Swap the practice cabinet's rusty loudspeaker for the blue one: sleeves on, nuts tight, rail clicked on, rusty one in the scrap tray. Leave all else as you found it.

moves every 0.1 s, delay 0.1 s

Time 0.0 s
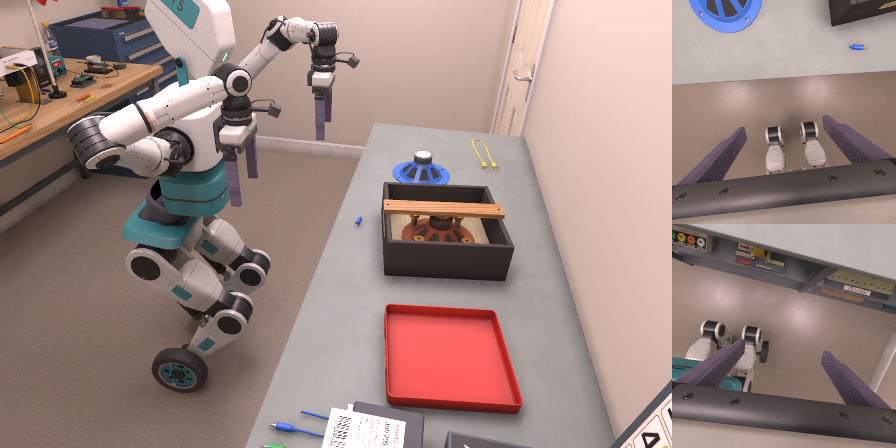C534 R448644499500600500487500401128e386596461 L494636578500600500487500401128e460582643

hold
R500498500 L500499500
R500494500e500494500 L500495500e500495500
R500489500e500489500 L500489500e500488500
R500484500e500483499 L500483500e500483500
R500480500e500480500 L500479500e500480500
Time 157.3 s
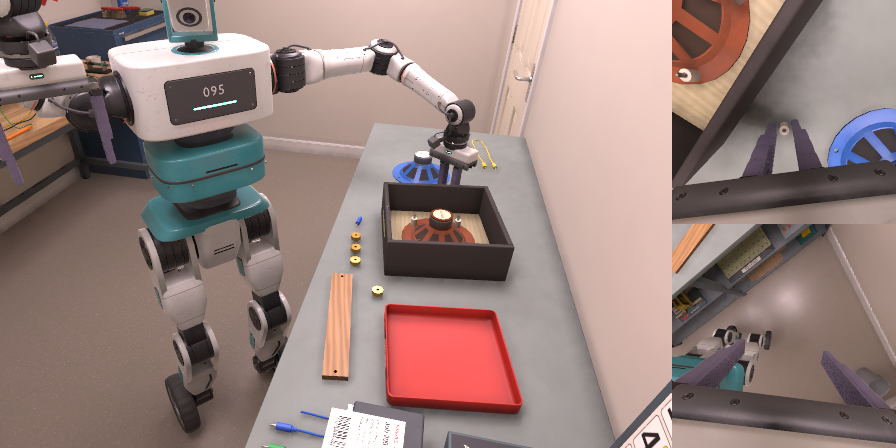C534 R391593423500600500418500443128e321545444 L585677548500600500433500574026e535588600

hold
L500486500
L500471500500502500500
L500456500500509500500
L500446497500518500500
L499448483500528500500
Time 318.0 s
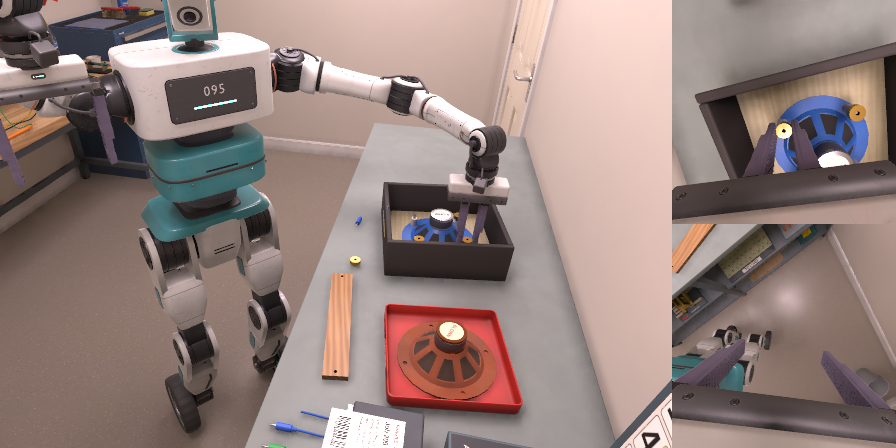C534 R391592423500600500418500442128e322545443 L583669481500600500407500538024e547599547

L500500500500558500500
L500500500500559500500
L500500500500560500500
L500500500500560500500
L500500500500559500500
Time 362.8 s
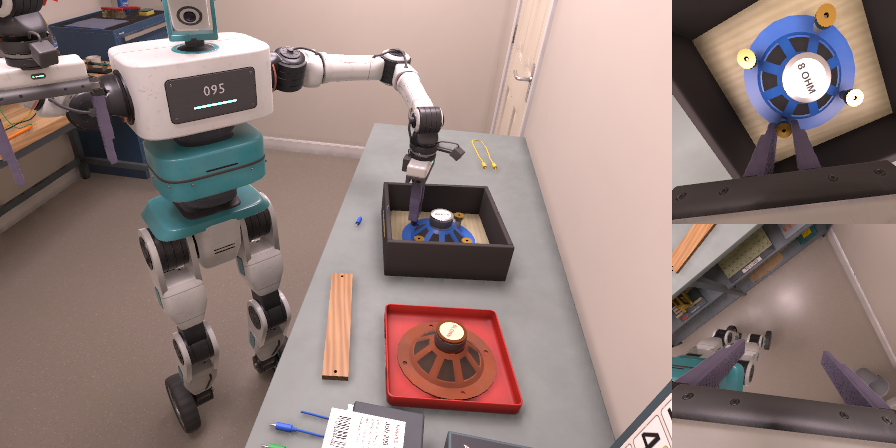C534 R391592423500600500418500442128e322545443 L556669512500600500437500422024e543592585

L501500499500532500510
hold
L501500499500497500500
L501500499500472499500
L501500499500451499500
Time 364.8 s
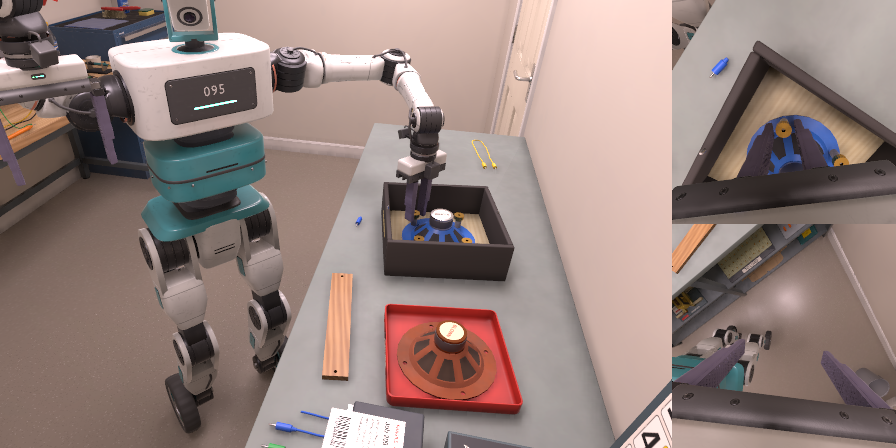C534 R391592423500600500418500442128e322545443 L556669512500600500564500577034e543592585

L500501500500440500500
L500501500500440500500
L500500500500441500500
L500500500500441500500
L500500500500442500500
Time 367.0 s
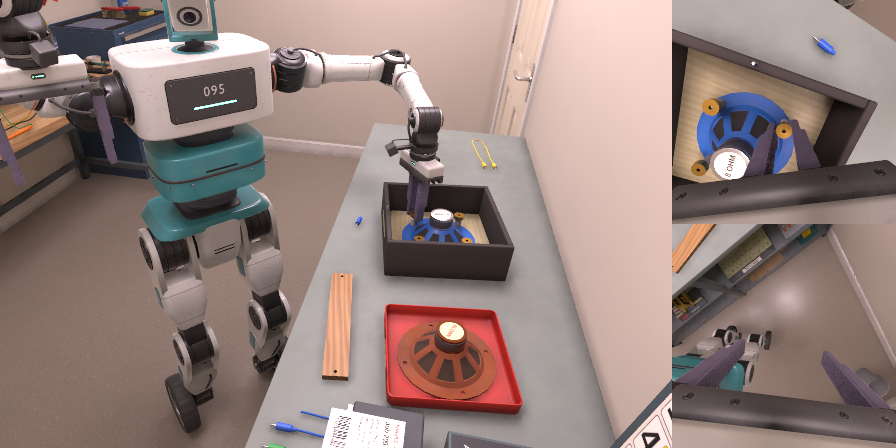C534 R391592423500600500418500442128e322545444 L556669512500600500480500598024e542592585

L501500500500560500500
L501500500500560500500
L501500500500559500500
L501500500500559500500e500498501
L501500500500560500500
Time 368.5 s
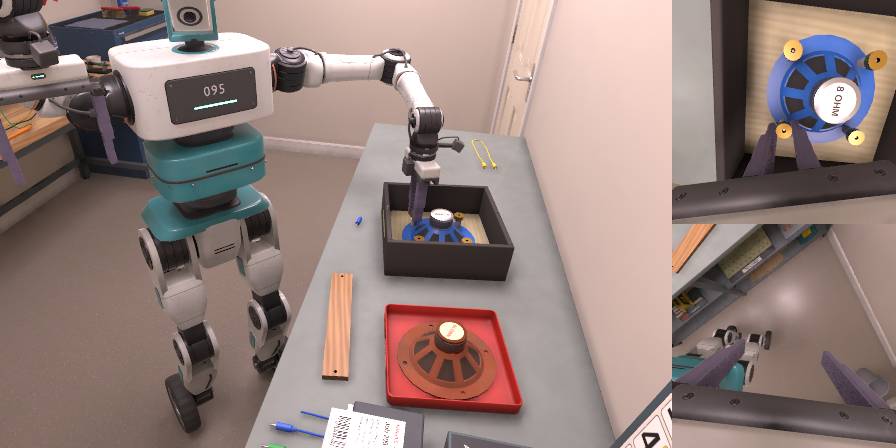C534 R391592423500600500418500442128e322545443 L556669512500600500497500400024e543591585

L500500500500559500500
L500500500500558500500
L500500500500547500500
L500500500500532500510
hold
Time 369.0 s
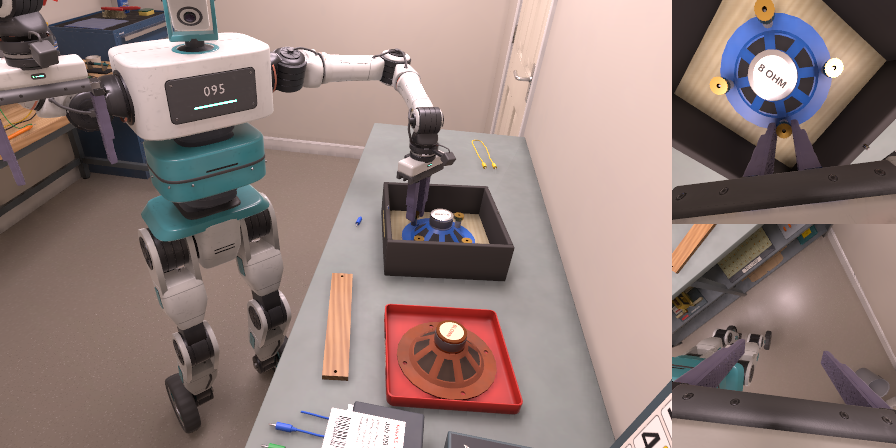C534 R391592423500600500418500442128e322545443 L556669512500600500419500441024e543592585

L500500500500496500500
L500500500500472500500
L500500500500451500500
L500500500500442500500
L500500500500441500500e501497499
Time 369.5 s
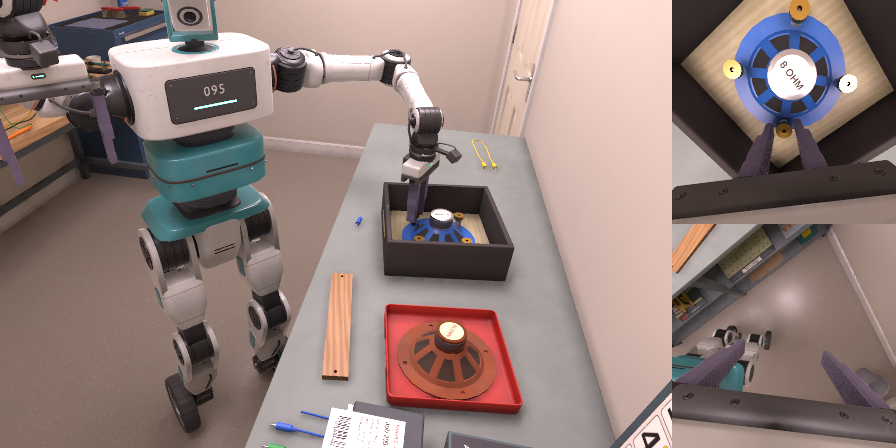C534 R391592423500600500418500442128e322545443 L556669512500600500465500406034e543592585

L500500500500441500500
L500500500499440500500
L500501500499440500500
L500500500500441500500
L500500500500441500500
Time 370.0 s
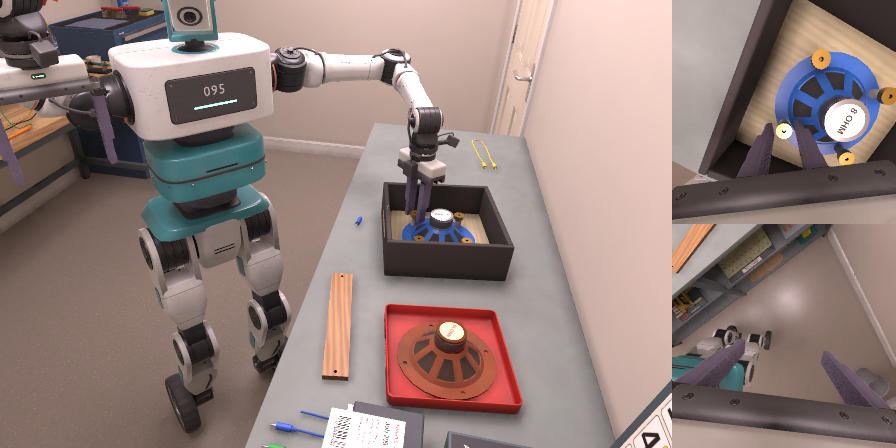C534 R391592423500600500418500442128e322545443 L556669512500600500569500428034e543592585

L500500500500440500500
L500500500500440500500
L500500500500441500500
L500500500499441500500
L500500500499440500500
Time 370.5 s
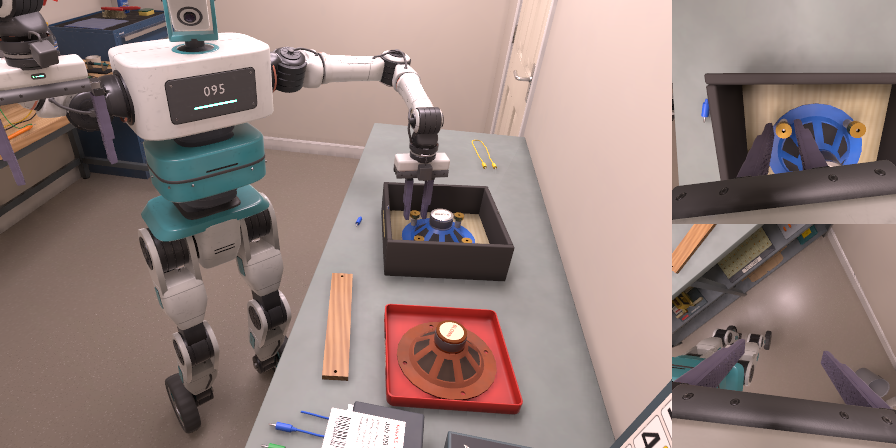C534 R391592423500600500418500442128e322545443 L556669512500600500591500541034e542592585

L500500500500440500500e501497499
L500500500500440500500
L500499499500441500500
L500500500500441500500
L500500500500440500500
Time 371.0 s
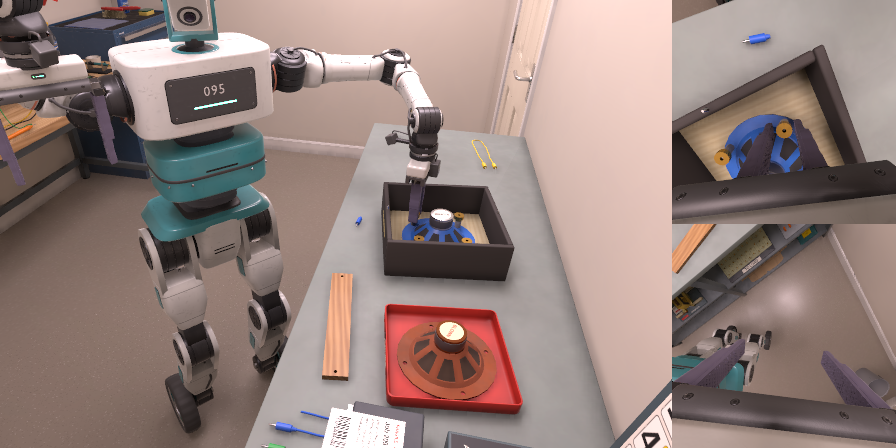C534 R391592423500600500418500442128e322545443 L556669512500600500514500599034e543592585

L500500500500440500500
L500500500500441500500
L500500500500442500500
L500500500500448500500
L500500500500457500479
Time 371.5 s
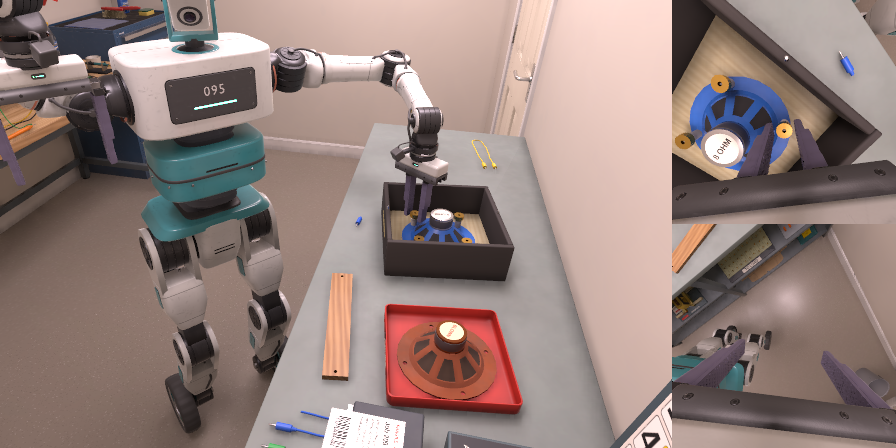C534 R391592423500600500418500442128e322545443 L556669512500600500419500559034e543592585

L500500500500472500500
L500500500500486500500
hold
hold
hold
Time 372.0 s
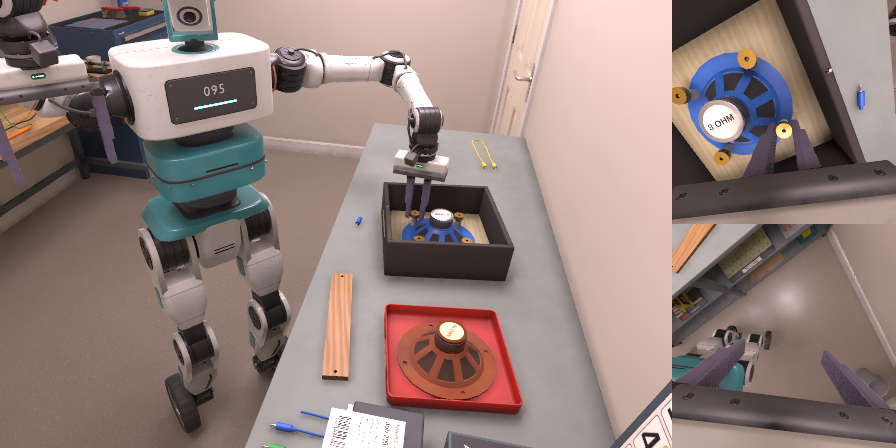C534 R391592423500600500418500442128e322545443 L556669512500600500406500535025e543593585

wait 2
L500500500500523500500
L500500500500545500500e501496499
L500500500500554500500
L500500500500555500500
L500500500500555500500
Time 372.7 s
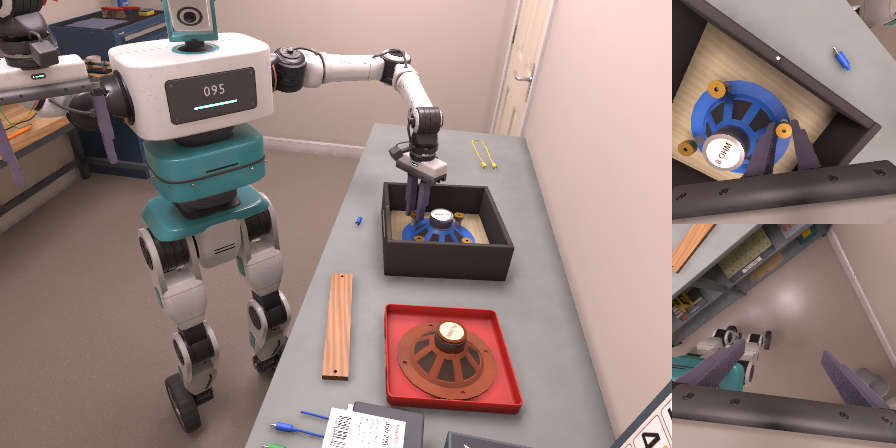C534 R391592423500600500418500442128e322545443 L556669512500600500464500593025e543592585

L500500500500554500500
L500501500500554500500
L500501500500555500500
L500500500500555500500
L500500500500554500500
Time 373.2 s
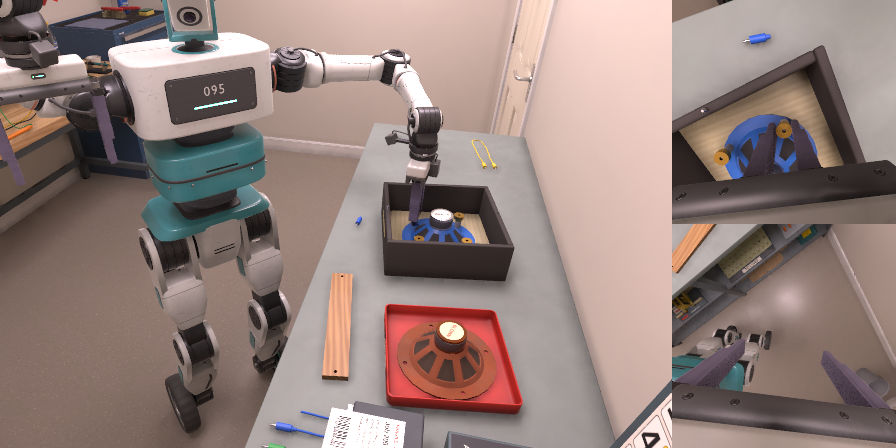C534 R391592423500600500418500442128e322545444 L556669512500600500561500579025e542592585

L500500500500554500500
L500500500500555500500
L500501500500555500500
L500501500500555500500e501497499
L500500500500555500500
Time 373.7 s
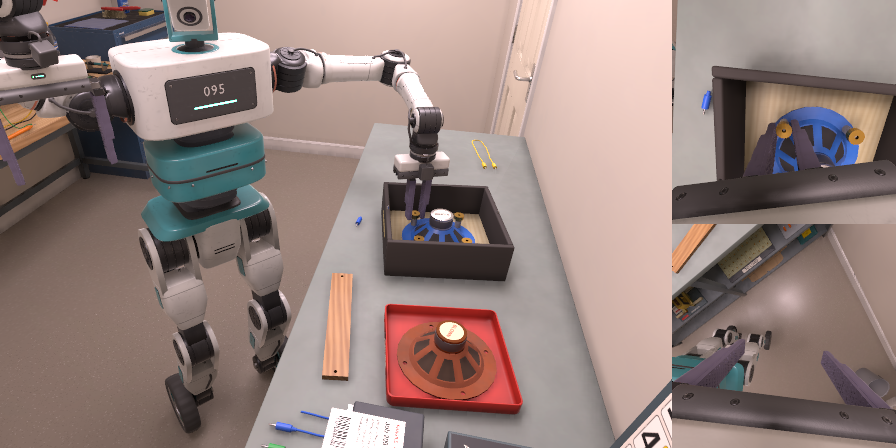C534 R391592423500600500418500442128e322545444 L556669512500600500600500498025e542592585

L500500500500555500500
L500500500500555500500
L500500500500554500500
L500501500500554499500
L500501500500555499500
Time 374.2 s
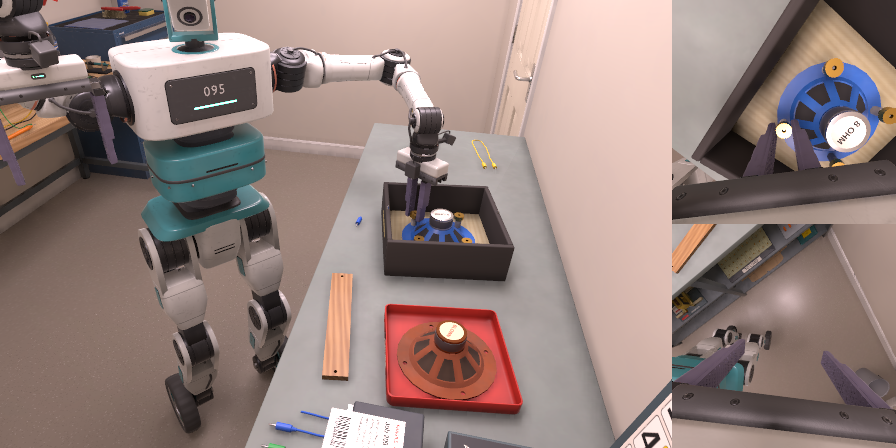C534 R391592423500600500418500442128e322545444 L556669512500600500551500414025e543592585

L500501500500555500500
L500500500500555500500
L501500500500555500500
L500500500500489500500
hold
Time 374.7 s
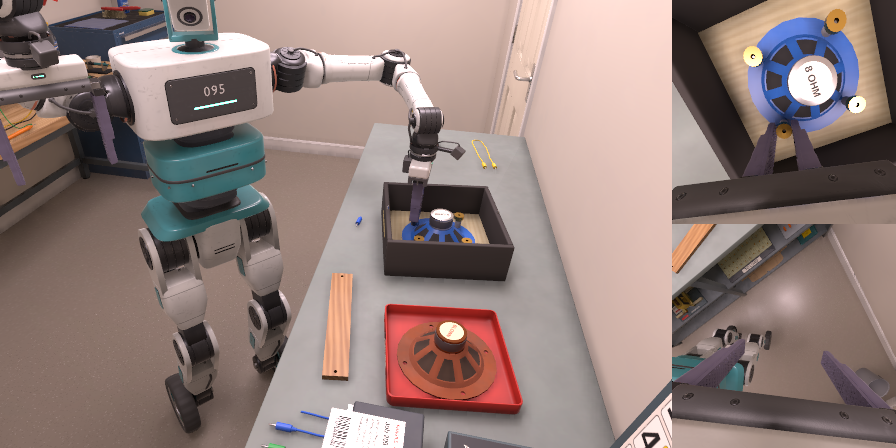C534 R391592423500600500418500442128e322545444 L556669512500600500495500400025e542592585

hold
hold
hold
L500500500500510500500
L500500500500522500500
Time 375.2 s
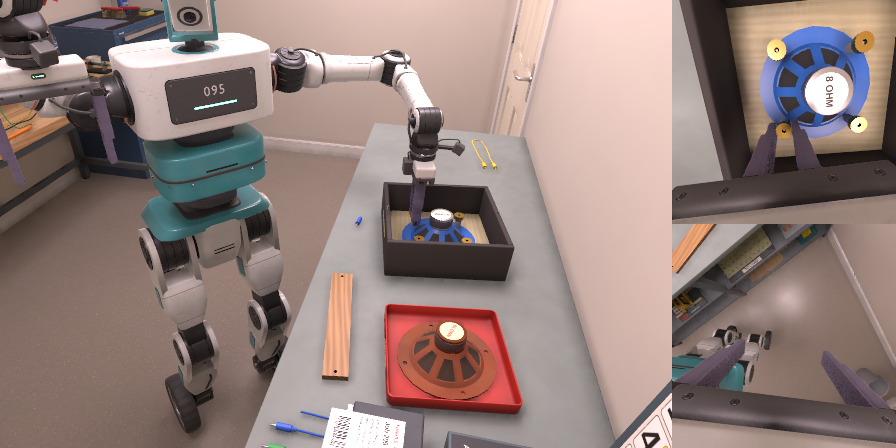C534 R391592423500600500418500442128e322545444 L556669512500600500492500400025e542592585

L500500500500528500500
L500500500500528500510
L500500500500520500500
L500500500500511500500
hold
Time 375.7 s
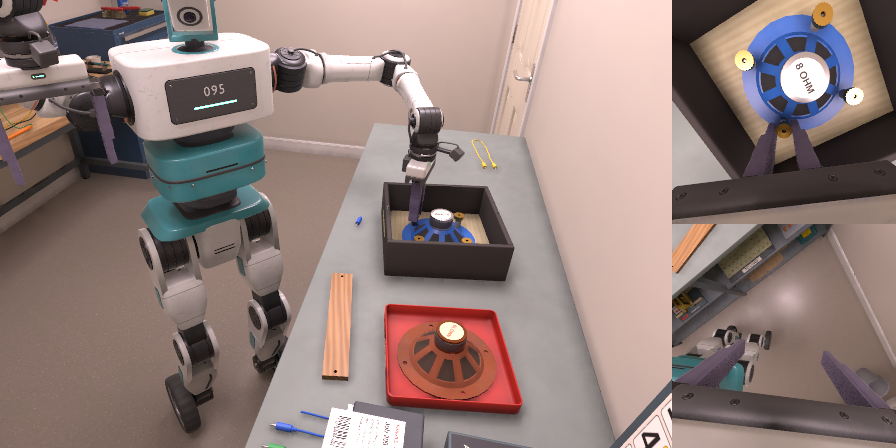C534 R391592423500600500418500442128e322545444 L556669512500600500459500409031e542592585

hold
hold
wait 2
L500486500
L499471499500499500535
L496457494500493500500
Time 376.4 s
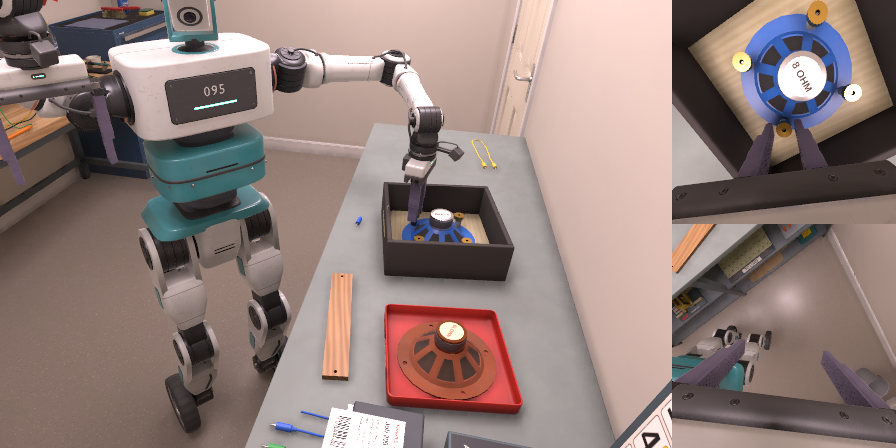C534 R391592423500600500418500442128e322545444 L556665512500600500458500409035e542591586

L491452486500486500500
L482464470500477500500e510498471
L474481455501469500500e513501454
L469493448501465501500
L468499446500464501500
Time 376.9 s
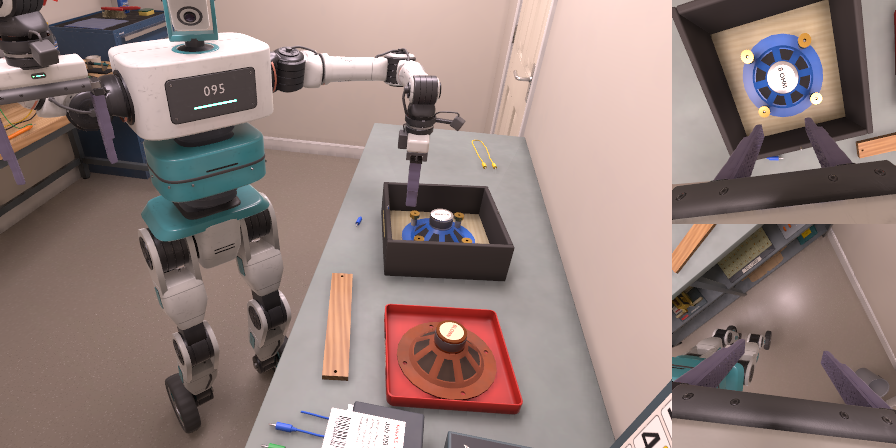C534 R391592423500600500418500442128e322545443 L547648496500600500497500400070e547591568

L468500447500464500500
L468500447500464500500
L468500446499464500500
L468500447499464500500
L468500447499464500500
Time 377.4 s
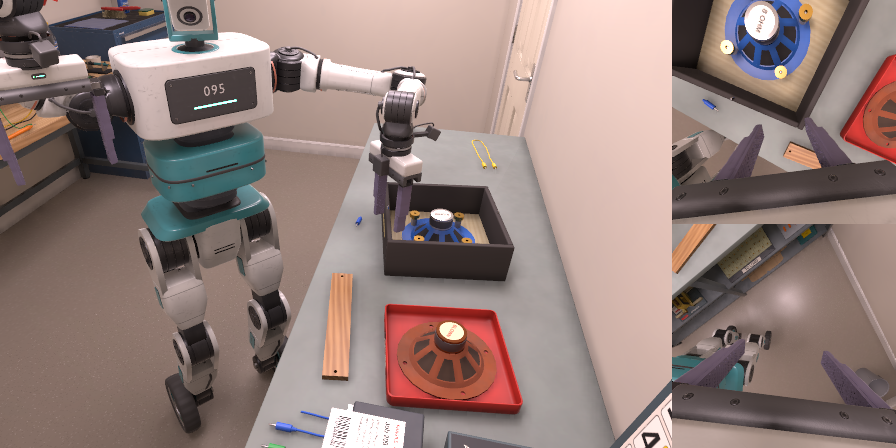C534 R391592423500600500418500442128e322545443 L530648467500600501560501420070e545594535

L468501447499464499500
L469501447499464499500
L469500447499465500500
L469503448499469500500
L472508451499474500500
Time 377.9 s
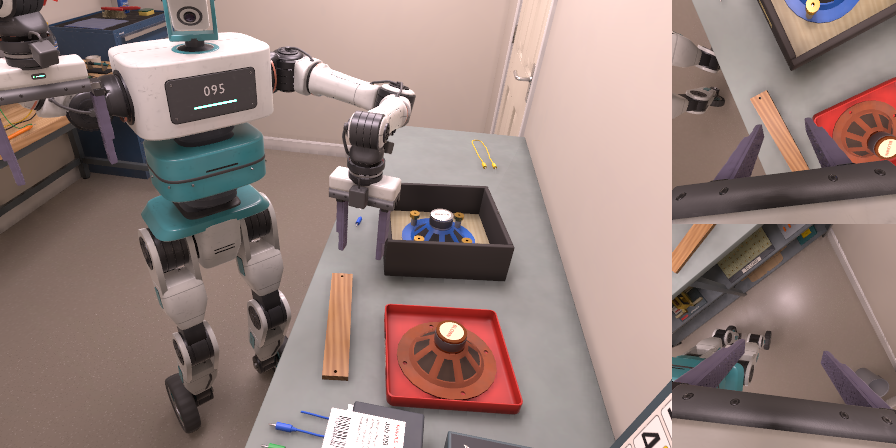C534 R391592423500600500418500442128e322545443 L513648438500600501597501474070e530593506

L481515465498484500500
L490519481498493499500
L497513493
L500505498
hold
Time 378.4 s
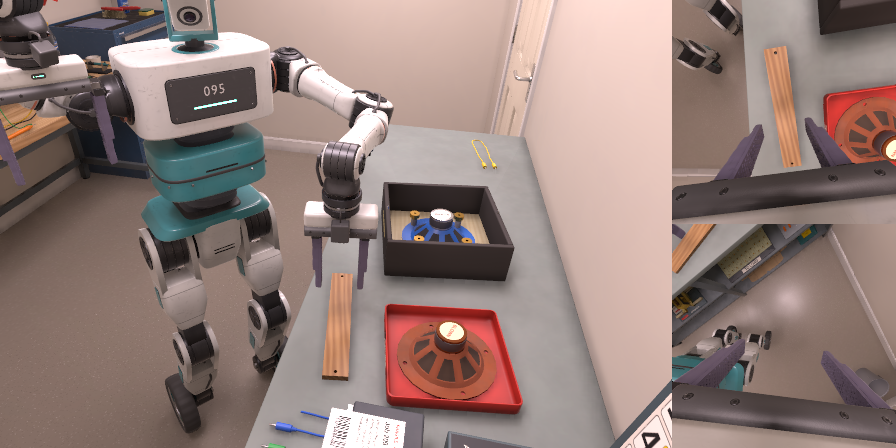C534 R391592423500600500418500442128e322545443 L505654425500600500600500495070e522595498

hold
L501513500
L501527500
L501537500
L501540499
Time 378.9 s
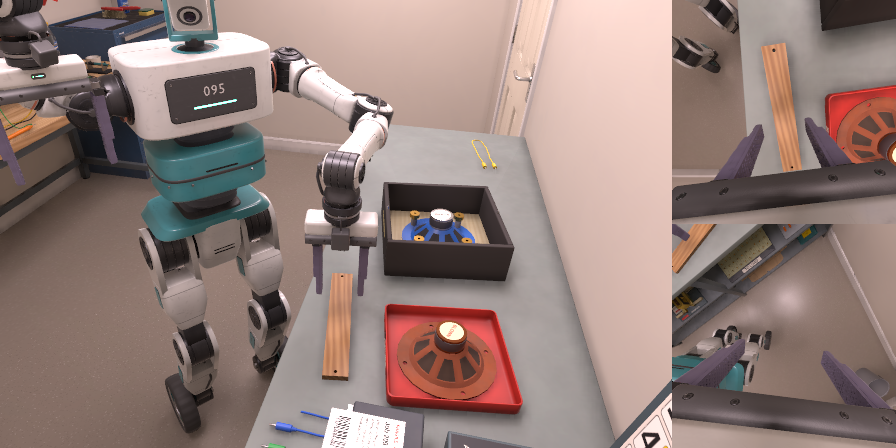C534 R391592423500600500418500442128e322545443 L506664425500600500600500494070e521600498

L500537500
L499530500
L500520500
L500512500
L501505500
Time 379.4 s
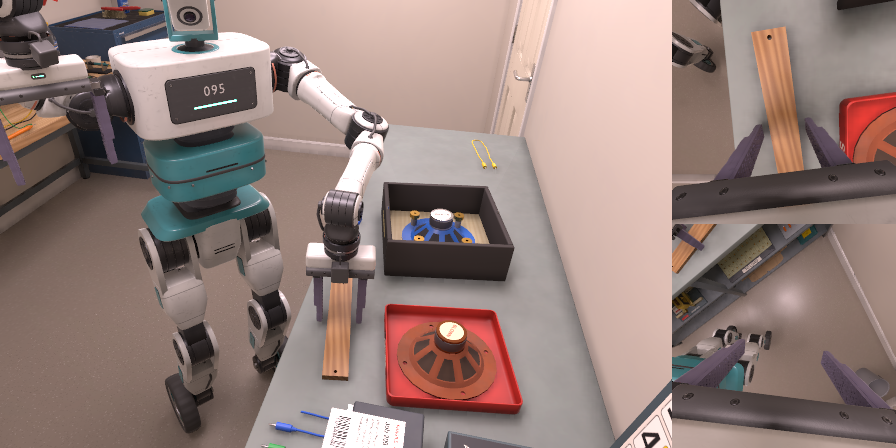C534 R391592423500600500418500442128e322545443 L505679425500600500600500494070e519606499

hold
L500500500
L500500500500500500460
L500500500500500500460
L500501500500500500460
hold
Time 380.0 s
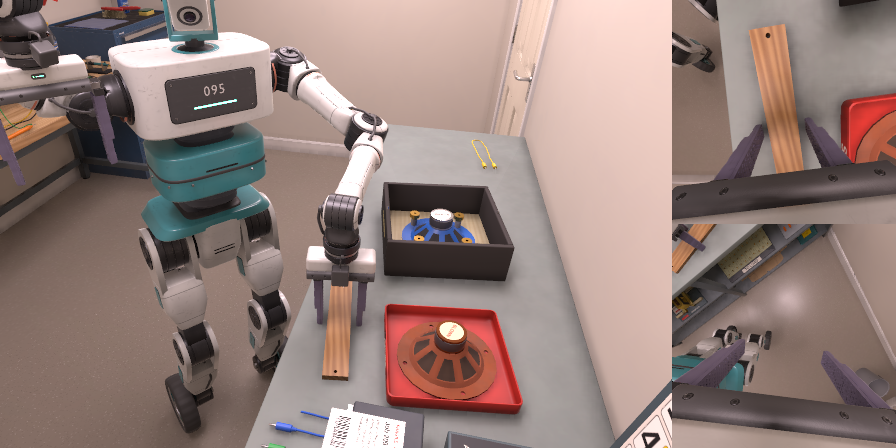C534 R391592423500600500418500442128e322545443 L506679425500600500600500494055e519606499

L500500500500500500460
L500500500500500500490
L500500500500500500490
L500500500500500500490
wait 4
L500487500
L500472500
L500456499
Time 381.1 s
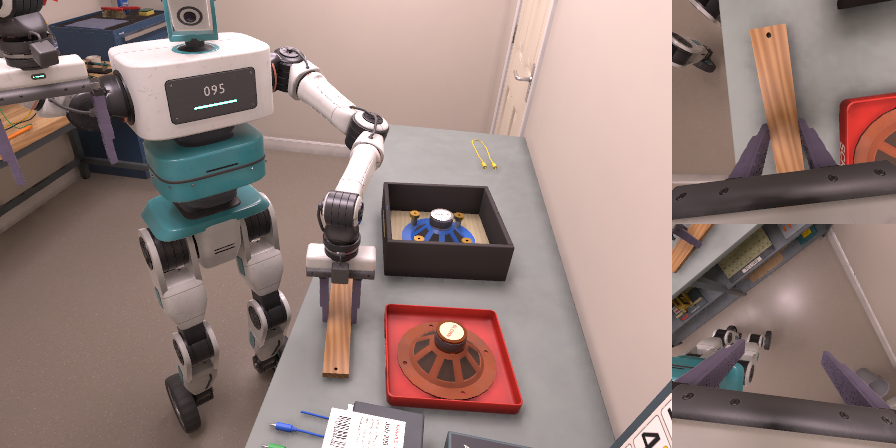C534 R391592423500600500418500442128e322545443 L506674425500600500600500494047e521604499

L500447501
L503442504500505501500
L509446510500511500500
L521462523501519500500
L533481536501526500500
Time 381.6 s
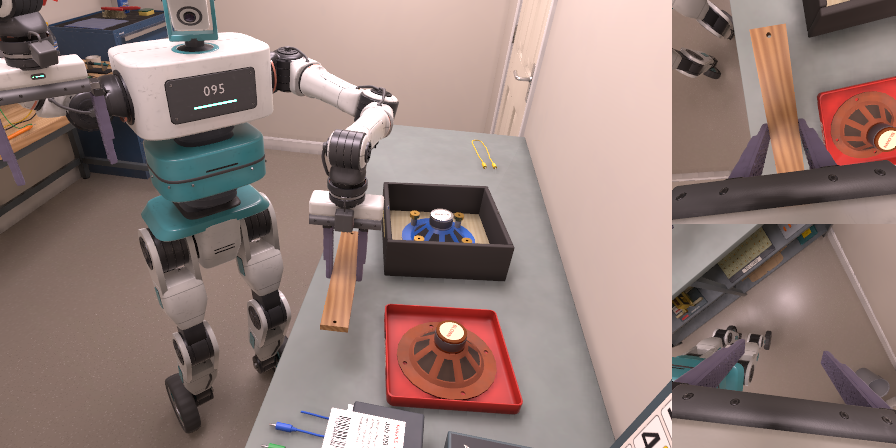C534 R391593423500600500418500442128e322545443 L512646432500600500596500473047e527591503

L539494543501529501500
L540499544501530500500
L540501544501531500500
L540500544501531500500
L541500544501530500500
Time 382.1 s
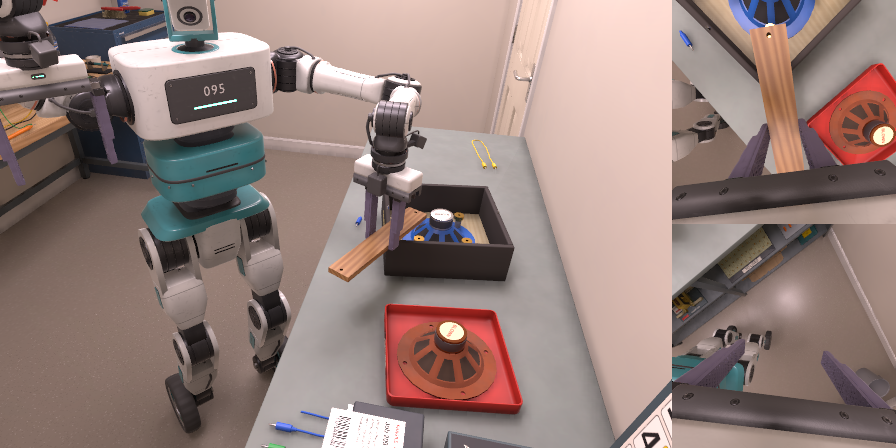C534 R391592423500600500418500442128e322545443 L532645454500600500570500428047e543591527

L540500544501530500500
L540500544500530500500
L540500544500531500500
L540500544501531500500
L540500543501529499500
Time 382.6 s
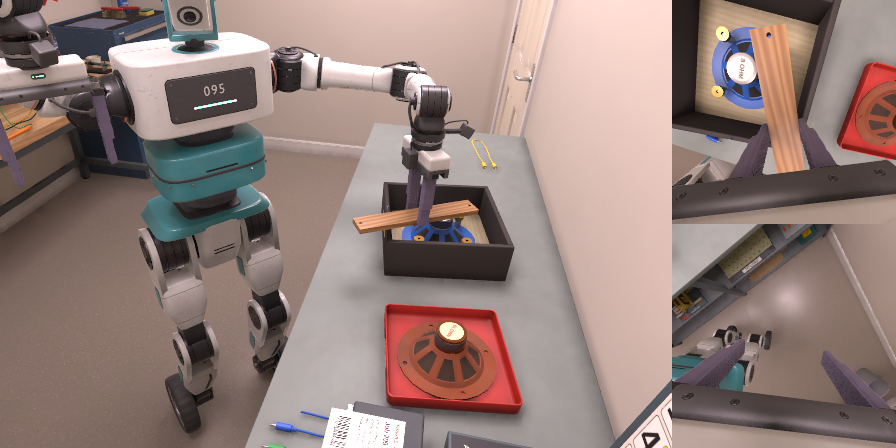C534 R391592423500600500418500442128e322545443 L553645479499600500519500402047e548591553

L539501542501522499500
L536504539500515500500
L527510528500508500500
L515515516
L506511507
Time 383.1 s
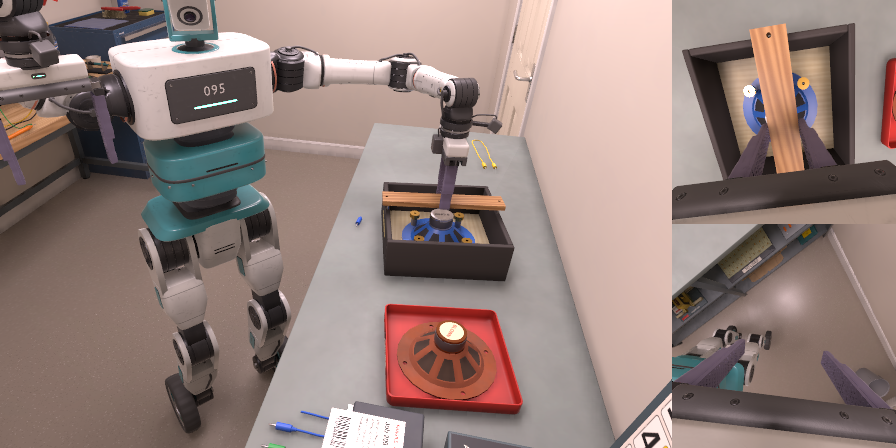C534 R391592423500600500418500442128e322545443 L569649496500600500495500400047e547591567

hold
hold
hold
L500501499
L500503499500501500500
L500506500
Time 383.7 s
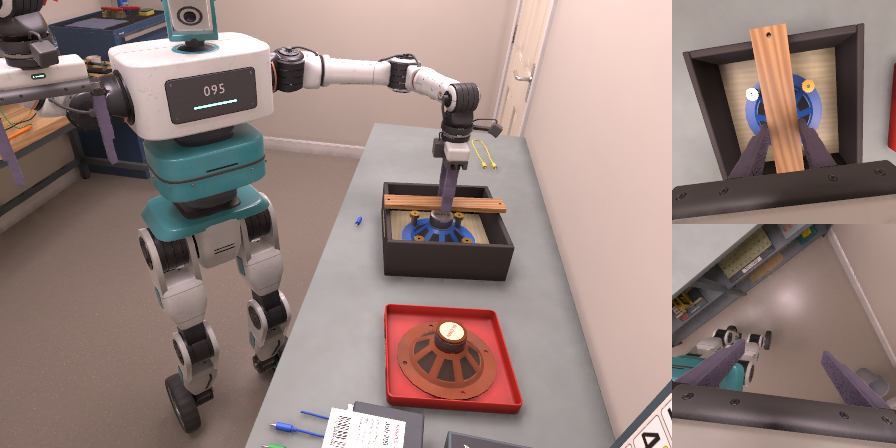C534 R391592423500600500418500442128e322545443 L570651497500600500494500400047e547591568

L500507500
L500507500
L500507500
L500507500
L500508500
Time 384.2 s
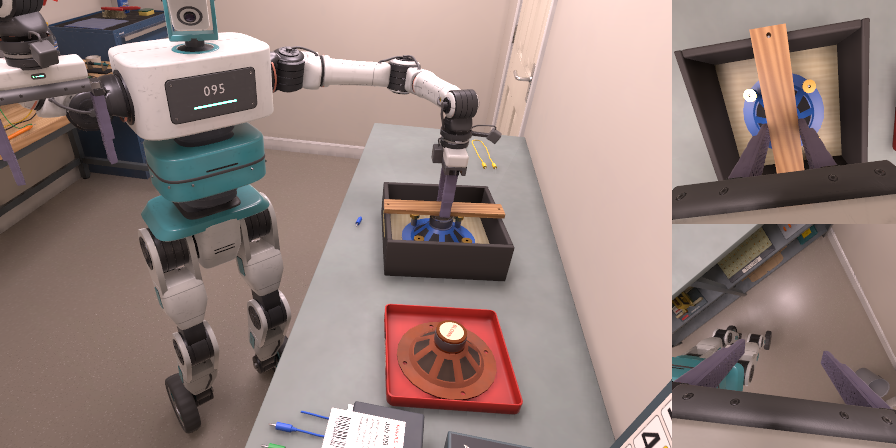C534 R391592423500600500418500442128e322545443 L570654496500600500494500400047e547592568

L500511500
L500514500
hold
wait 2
L500510500
L500506500
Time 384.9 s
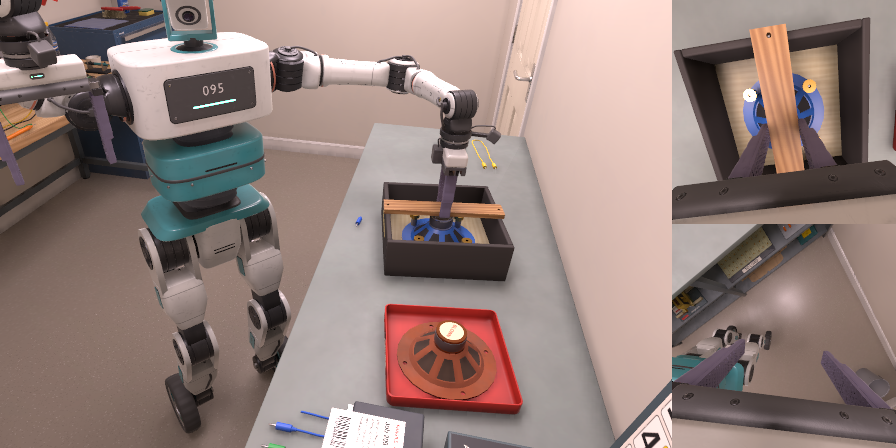C534 R391593423500600500418500442128e322545443 L569654497500600500494500400047e547592568

L500502500
L500499500
L500498500
hold
hold
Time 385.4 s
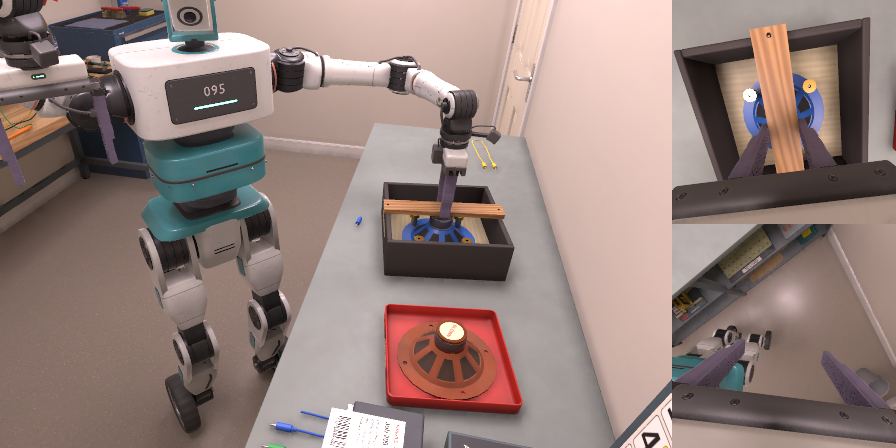C534 R391592423500600500418500442128e322545443 L569654497500600500494500400047e547592568

L500498500500500500523
hold
hold
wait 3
L500495500
L500483500
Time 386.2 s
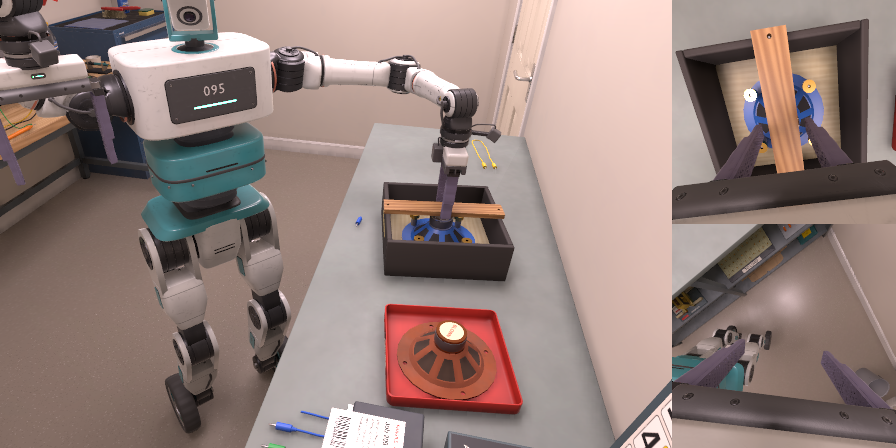C534 R391592423500600500418500442128e322545443 L570653497500600500494500400070e547592568

L497469502
L491457505
L481457512
L469465519
L460476525
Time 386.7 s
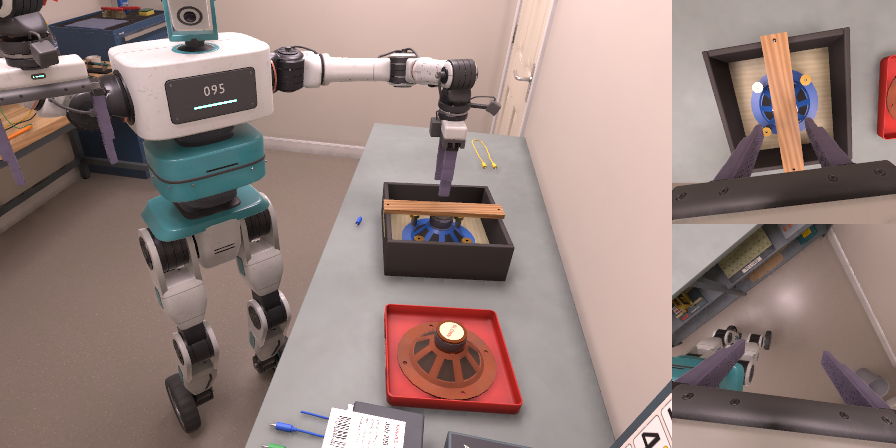C534 R391593423500600500418500442128e322545443 L561633501501600500494500400070e547587572

L455484528
L454489529
L454491528
L460493524
L470495518
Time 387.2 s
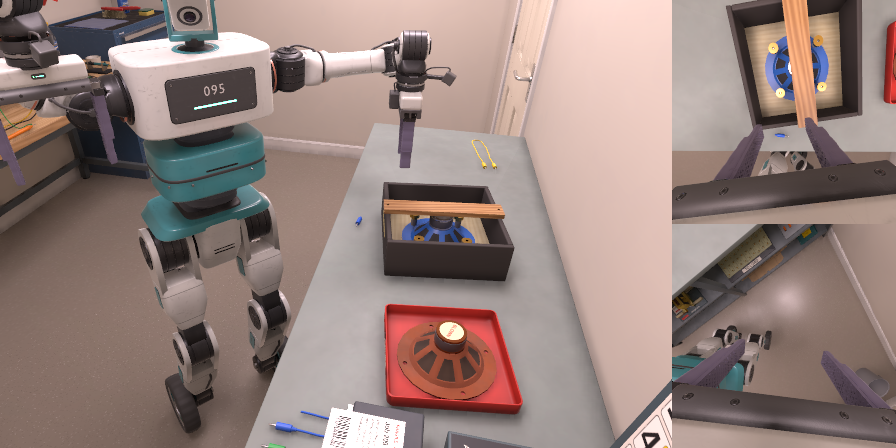C534 R391592423500600500418500442128e322545443 L540627514501600500494500400070e542585586

L482497511
L492500505
hold
hold
hold
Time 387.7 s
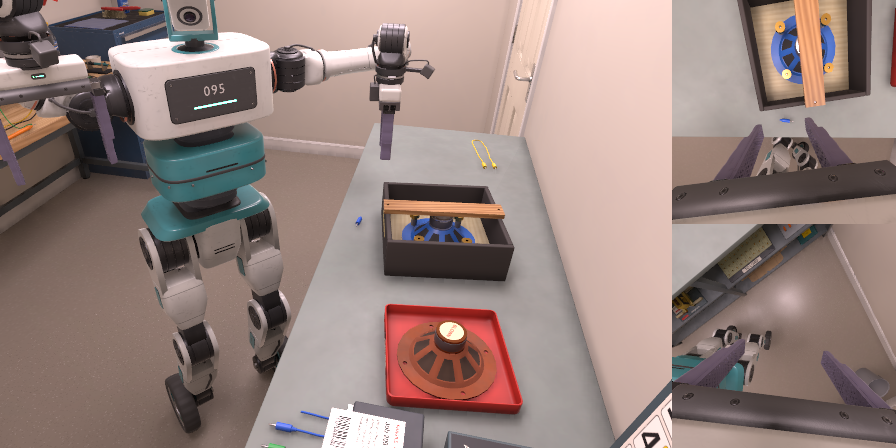C534 R391592423500600500418500442128e322545443 L533626519500600500494500400070e541585589

hold
hold
hold
hold
hold
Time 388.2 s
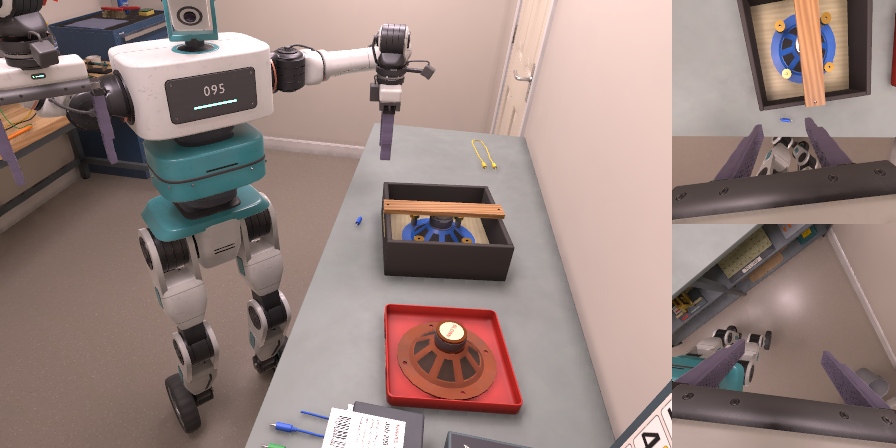C534 R391592423500600500418500442128e322545443 L533626519500600500494500400070e541585588

hold
hold
hold
hold
hold
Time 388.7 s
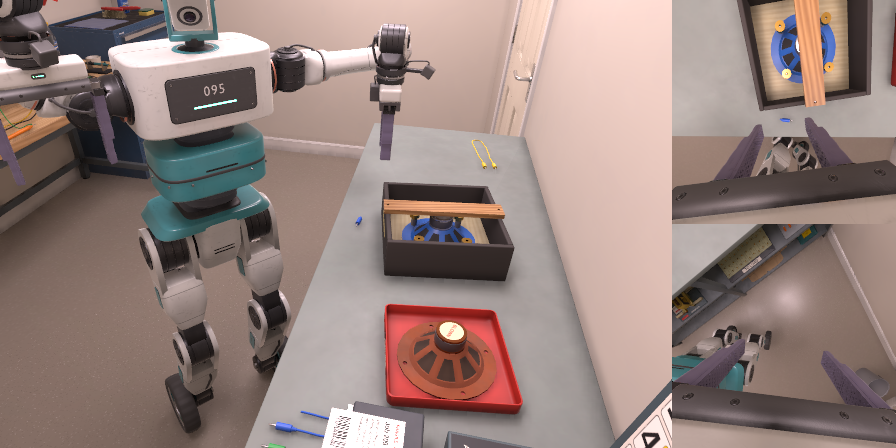C534 R391592423500600500418500442128e322545443 L533626518500600500494500400070e541585588

done
